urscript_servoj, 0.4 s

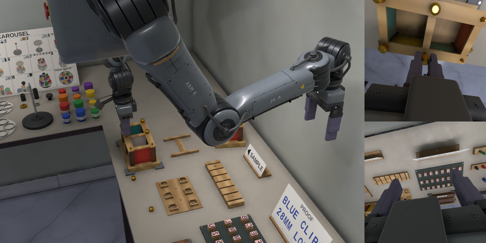R joints 24 -9 -10 79 -14 -105 26, 546 -97 368, 0 0 -100, 0 -100 0, 94. L joints -30 63 -40 95 -19 -28 78, 94 428 121, 0 0 -100, 0 -100 0, 15. Torso joints 752. Base. Camera -82 -958 1035, 23 81 -54, 96 -29 -3
servoj([0.4151, -0.1489, -0.1761, 1.3847, -0.2485, -1.8277, 0.4622]) # right
rq_move(0) # right
servoj([-0.5161, 1.1035, -0.6922, 1.6582, -0.3264, -0.4861, 1.3580]) # left
rq_move(215) # left
set_torso([0.752])
set_base([0.000, 0.000, 0.0000])

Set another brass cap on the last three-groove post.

servoj([-0.5074, 1.0865, -0.6972, 1.6359, -0.3228, -0.4841, 1.3429]) # left
rq_move(255) # left
